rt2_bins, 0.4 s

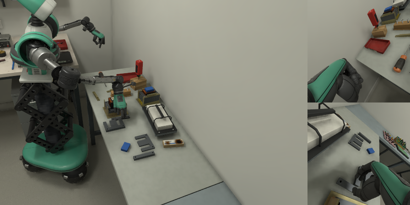R 478 -392 46, 0 8 -100, 4 -100 -8, 25, tips 15 27 125, 23 67 125, 6 67 125, -10 40 66, -21 39 59. L 409 323 195, 0 1 -100, -95 30 0, 0, tips 21 -44 81, 18 -47 124, 6 -44 75, -10 -40 66, -22 -39 59. Base. Camera 286 -1535 1005, 26 76 -59, 96 -27 8

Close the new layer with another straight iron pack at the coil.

0 138 134 111 128 128 130 188 128 128 128 128 128 128 128 128 128 128 128 128 128 128 128 128 128 128 128 128 128 255 128 128 128 128 128 128 128 128 128 128 128 128 128 128 128 128 128 128
